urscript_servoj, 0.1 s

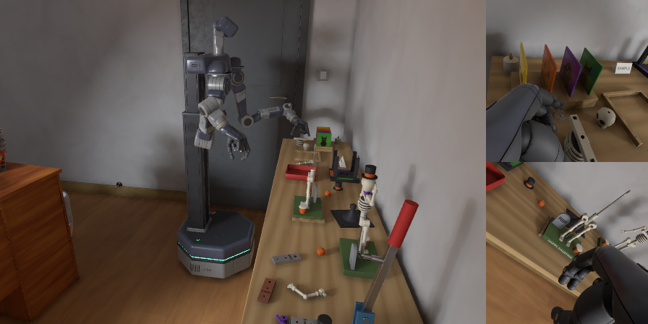R joints 97 42 -21 89 52 -101 -52, 255 -624 186, 5 -12 -99, 99 -9 6, 30, tips 15 24 124, 24 69 125, 6 70 125, -10 40 66, -22 39 60. L joints 35 20 -9 77 60 -81 -12, 519 216 69, -4 -77 -64, -100 5 0, 67, tips 15 10 124, 15 -100 125, 6 -44 74, -10 -40 66, -21 -39 59. Torso joints 600. Base. Camera 486 -1906 648, -15 93 -35, 99 16 1
servoj([1.7004, 0.7395, -0.3654, 1.5590, 0.9082, -1.7654, -0.9122]) # right
rq_move(175) # right
set_thumb([0.015, 0.024, 0.124]) # right
set_index([0.024, 0.069, 0.125]) # right
set_middle([0.006, 0.070, 0.125]) # right
set_ring([-0.010, 0.040, 0.066]) # right
set_little([-0.022, 0.039, 0.060]) # right
servoj([0.6127, 0.3514, -0.1589, 1.3526, 1.0553, -1.4071, -0.2156]) # left
rq_move(78) # left
set_thumb([0.015, 0.010, 0.124]) # left
set_index([0.015, -0.100, 0.125]) # left
set_middle([0.006, -0.044, 0.074]) # left
set_ring([-0.010, -0.040, 0.066]) # left
set_little([-0.021, -0.039, 0.059]) # left
set_torso([0.600])
set_base([0.000, 0.000, 0.0000])

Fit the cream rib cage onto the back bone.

set_ring([-0.010, 0.040, 0.065]) # right
set_little([-0.021, 0.039, 0.059]) # right
servoj([0.5915, 0.3237, -0.1699, 1.3575, 1.0377, -1.3693, -0.2163]) # left
set_index([0.015, -0.103, 0.125]) # left
set_little([-0.021, -0.040, 0.059]) # left
